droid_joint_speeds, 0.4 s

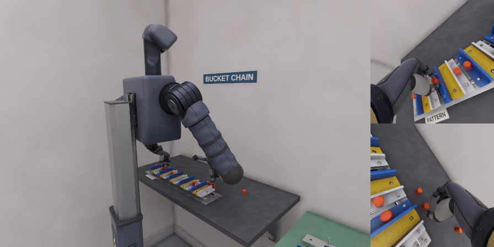R joints 27 18 -71 93 11 -53 34, 424 51 53, 2 1 -100, 76 65 2, 17, tips 15 24 124, 16 69 125, 6 43 74, -10 41 66, -21 39 60. L joints -38 79 -32 123 -27 -46 110, 262 376 73, 3 0 -100, -98 -19 -3, 5, tips 16 -33 124, 17 -60 126, 7 -45 62, -10 -42 56, -22 -42 51. Torso joints 915. Base. Camera -323 -890 617, 50 85 -18, 86 -51 -2

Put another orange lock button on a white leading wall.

[-0.01, 0.00, 0.00, -0.03, 0.01, 0.05, 0.00, 0.82, 0.000, 0.000, 0.000, 0.000, 0.000, 0.000, 0.000, 0.000, 0.000, 0.000, 0.000, 0.000, 0.000, 0.000, 0.000, 0.02, -0.03, -0.01, -0.01, 0.02, -0.01, -0.05, 1.00, 0.000, 0.000, 0.000, 0.000, 0.000, 0.000, 0.000, 0.000, 0.000, 0.000, 0.000, 0.000, 0.000, 0.000, 0.000, 0.000, 0.000, 0.000, 0.000]
